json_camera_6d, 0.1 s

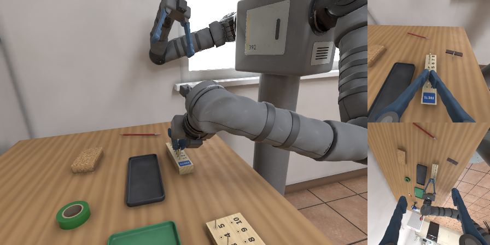R -32 -253 683, -4 98 -20, 82 15 56, 124. L -15 64 609, -27 37 89, 96 3 28, 1. Camera 1128, -5 -94 -33
{"right": {"position": [-0.032, -0.253, 0.683], "rotation": [-0.576, 0.144, 0.805, 0.816, 0.151, 0.557], "gripper": 0.124}, "left": {"position": [-0.015, 0.064, 0.609], "rotation": [-0.080, -0.927, 0.366, 0.961, 0.026, 0.277], "gripper": 0.001}}

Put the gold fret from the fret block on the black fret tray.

{"right": {"position": [-0.032, -0.253, 0.683], "rotation": [-0.576, 0.144, 0.805, 0.816, 0.151, 0.557], "gripper": 0.124}, "left": {"position": [-0.015, 0.059, 0.607], "rotation": [-0.080, -0.927, 0.366, 0.960, 0.027, 0.277], "gripper": 0.000}}
